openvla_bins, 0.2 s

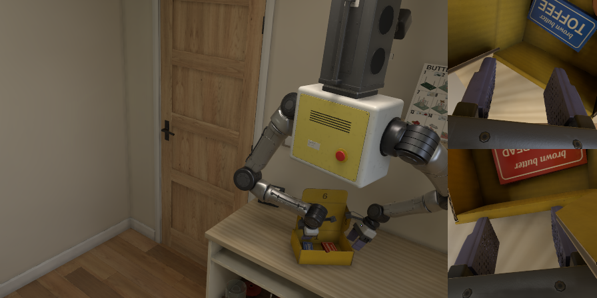R 580 417 1704, -52 80 30, -4 -38 92, 56. L 359 361 1682, -8 54 84, 1 84 -54, 52. Base. Camera 1076, 6 -92 -38

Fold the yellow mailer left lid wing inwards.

128 128 128 128 128 128 153 143 123 143 128 128 128 141 128 128 128
